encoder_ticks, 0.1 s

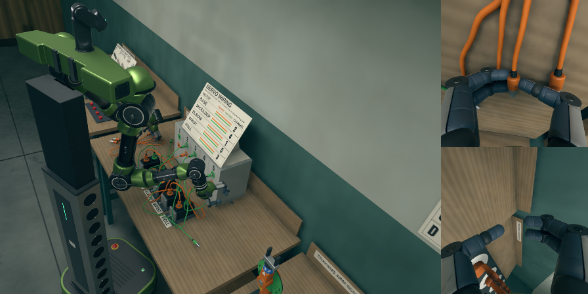R joints 58 -18 132 -1 -96 -30, 319 -533 235, 66 -50 -57, 57 -17 81, 30, tips 0 -24 129, 12 22 130, -12 23 130. L joints 0 32 36 -42 -60 -79, 661 270 1, 14 -7 -99, 20 98 -4, 11, tips 0 13 126, 12 -16 130, -12 -15 130. Torso joints 763. Base. Camera -679 -1086 1359, 69 42 -59, 59 -80 11
2712,1844,3546,2032,957,1712,30,0,-24,129,12,22,130,-12,23,130,2044,2412,2462,1574,1371,1148,11,0,13,126,12,-16,130,-12,-15,130,763,0,0,2048

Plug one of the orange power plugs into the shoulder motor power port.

2711,1843,3546,2032,957,1712,30,0,-24,129,12,23,130,-12,23,130,2045,2396,2507,1582,1349,1127,0,0,-5,114,12,1,121,-12,2,120,762,0,0,2048
